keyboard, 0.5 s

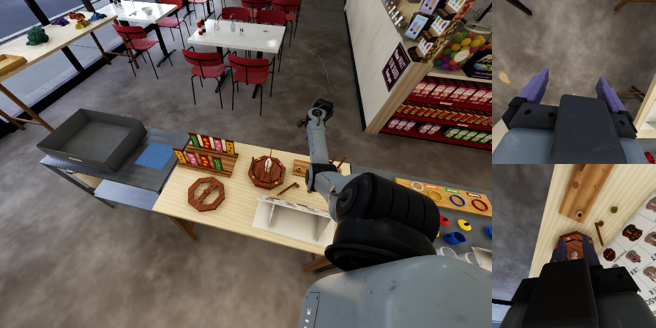R 335 729 664, -1 100 -1, 36 0 -93, 32. L -175 731 -178, -17 98 7, 41 0 91, 94. Base. Head -66 55. Camera 991, 0 82 57, 100 0 0

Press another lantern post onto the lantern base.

R> d29 r22 w23
